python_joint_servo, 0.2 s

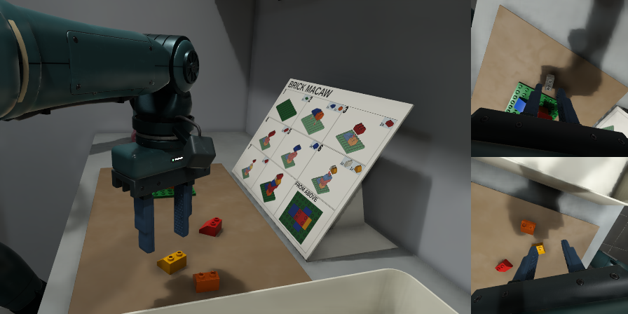R joints 89 65 -92 120 -92 88 -66, 386 -268 99, 0 -1 -100, -85 -52 0, 44. L joints 86 43 -94 112 -95 85 -3, 416 152 70, 1 1 -100, 96 29 1, 28. Torso joints 346. Base. Camera 349 -644 327, 30 90 -31, 95 -30 6
right.servo_j([1.554, 1.136, -1.599, 2.101, -1.606, 1.540, -1.152])
right.gripper.move(0.044)
left.servo_j([1.506, 0.744, -1.633, 1.953, -1.664, 1.492, -0.060])
left.gripper.move(0.028)
torso.move(0.346)
base.move(0.000, 0.000, 0.000)

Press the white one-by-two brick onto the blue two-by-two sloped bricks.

left.servo_j([1.499, 0.743, -1.638, 1.951, -1.672, 1.486, -0.061])
